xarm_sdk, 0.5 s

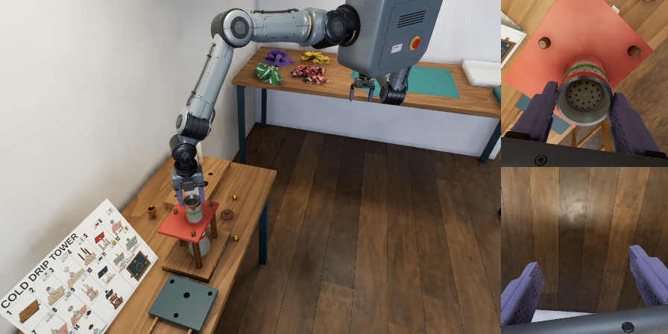R 329 -380 910, 0 0 -100, 58 82 0, 94. L 7 796 1009, 0 0 -100, -36 -93 0, 58. Base. Camera -756 1049 1763, 66 -42 -62, -54 -84 -1
right.set_servo_cartesian([329.4, -379.7, 909.8, 179.8, -0.2, 144.8])
right.set_gripper_position(850)
left.set_servo_cartesian([7.3, 795.5, 1009.5, 179.9, -0.2, -21.1])
left.set_gripper_position(523)
base.move(0.0, 0.0, 0.0)

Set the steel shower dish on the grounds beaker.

right.set_servo_cartesian([329.4, -379.5, 909.8, 179.8, -0.2, 144.8])
left.set_servo_cartesian([6.6, 794.8, 1000.1, 180.0, -0.2, -21.1])
left.set_gripper_position(413)
